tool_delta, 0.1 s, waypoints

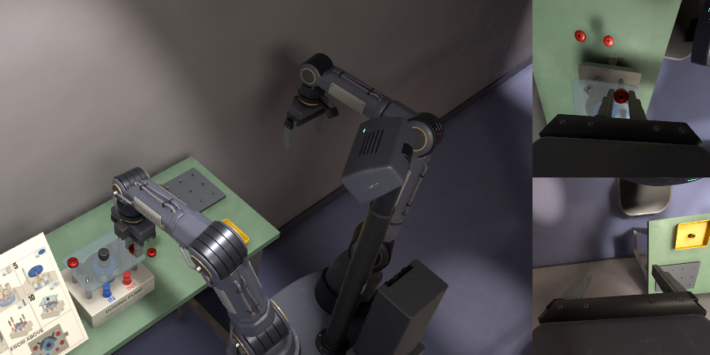R 254 1223 1399, 0 100 0, -74 0 -67, 110. L -163 1333 1045, 0 100 0, 73 0 -68, 25. Base. Camera 1479, 9 71 70, 99 -12 0

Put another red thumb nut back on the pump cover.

R500500500 L499500501500500533476 B500500500
